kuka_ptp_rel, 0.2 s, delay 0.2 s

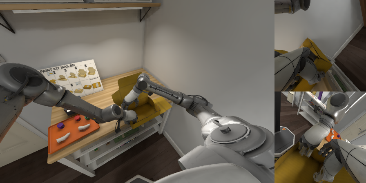R joints 32 46 -31 114 81 -82 -43, 544 -193 888, 5 -6 -100, -9 99 -6, 62, tips 12 11 134, 25 88 135, 6 90 133, -11 91 131. L joints 97 14 -130 97 -11 -13 99, 476 -154 826, 21 2 -98, 6 100 3, 3, tips 17 -39 133, 23 -59 134, 8 -57 134, -12 -55 132. Torso joints 754. Base. Camera 128 -37 1459, 66 -32 -68, -43 -90 0

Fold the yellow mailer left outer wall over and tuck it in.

R: PTP_REL {A1 -0.03, A2 -0.01, A3 -0.04, A4 -0.20, A5 0.00, A6 0.08, A7 -0.21}
R: GRIP(64.9)
R: SET_index({index_x -0.1, index_y 1.3, index_z 0.0})
R: SET_middle({middle_x 0.0, middle_y 0.9, middle_z 1.1})
L: PTP_REL {A1 0.00, A2 0.00, A3 0.01, A4 -0.05, A5 0.02, A6 0.07, A7 -0.01}
L: GRIP(0.0)
